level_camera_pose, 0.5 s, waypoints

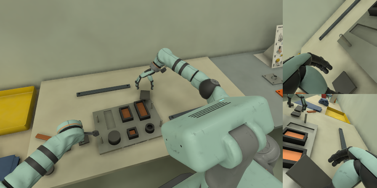R 38 654 676, 2 93 -37, -99 6 10, 67, tips 13 0 104, 18 79 105, 3 79 105. L -250 673 380, 0 100 0, 40 0 -92, 57, tips 13 -4 105, 18 -74 105, 4 -74 105. Base. Camera 1583, 2 72 69, 100 -3 0
R509663419502593463401506510067t500500500i500500500m500500500 L438668345500600500540500408057t500500500i500500500m500500500 B500500500

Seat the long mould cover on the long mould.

R510673414495592462400498508067
